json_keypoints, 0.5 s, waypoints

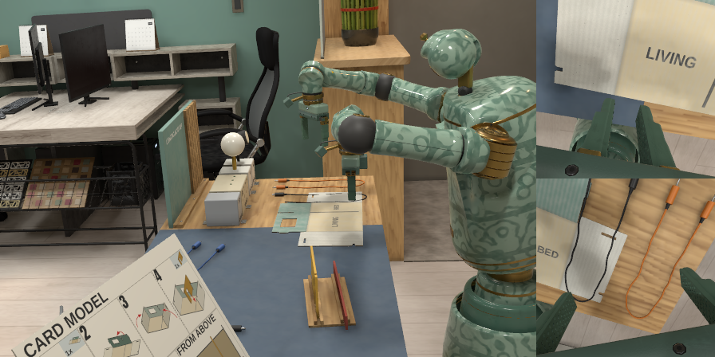R 552 -336 186, 0 -1 -100, 56 -83 0, 110. L 436 -3 110, 0 0 -100, -3 -100 0, 24. Base. Camera 439 1790 740, 12 -94 -30, -99 -11 -6
{"right": {"points": [552.1, -334.9, 305.6, 515.0, -282.3, 185.3, 588.3, -389.6, 185.9]}, "left": {"points": [437.0, -3.3, 229.6, 435.9, -24.9, 109.5, 437.1, 19.4, 109.7]}, "base": [0.0, 0.0, 0.000]}

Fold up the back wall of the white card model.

{"right": {"points": [570.6, -212.0, 243.0, 505.8, -202.7, 123.3, 634.1, -224.0, 122.8]}, "left": {"points": [431.8, -103.1, 185.0, 431.7, -113.1, 65.0, 432.2, -93.2, 65.0]}, "base": [0.0, 0.1, 0.000]}
